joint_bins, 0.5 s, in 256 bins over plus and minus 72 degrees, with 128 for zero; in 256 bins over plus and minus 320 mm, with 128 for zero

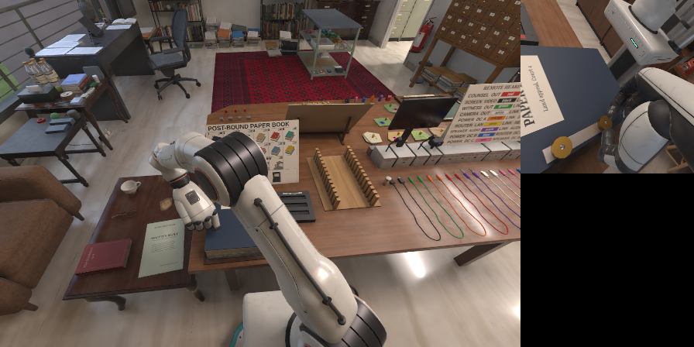R joints -40 45 81 -34 111 147, 447 313 78, 0 -1 -100, -80 -60 0, 6, tips 19 48 154, 26 85 157, 9 64 89, -14 61 80, -31 60 72. Torso joints 504. Base. Camera 20 153 802, 68 -5 -73, -8 -100 0

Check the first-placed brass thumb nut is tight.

128 128 128 128 128 128 32 128 123 129 128 132 128 128 128 130 128 128 130 128 128 129 128 128 128 128
